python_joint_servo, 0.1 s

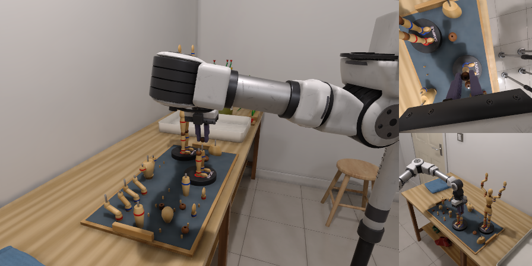R joints -25 100 95 109 80 73 8, 654 -271 165, -1 -18 -98, -100 0 1, 18. Torso joints 669. Base. Camera 395 523 486, 30 -89 -34, -94 -33 1
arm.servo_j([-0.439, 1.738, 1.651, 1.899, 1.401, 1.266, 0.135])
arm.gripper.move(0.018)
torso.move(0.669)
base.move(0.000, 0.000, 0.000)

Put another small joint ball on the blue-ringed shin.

arm.servo_j([-0.434, 1.734, 1.663, 1.895, 1.409, 1.265, 0.135])
arm.gripper.move(0.000)
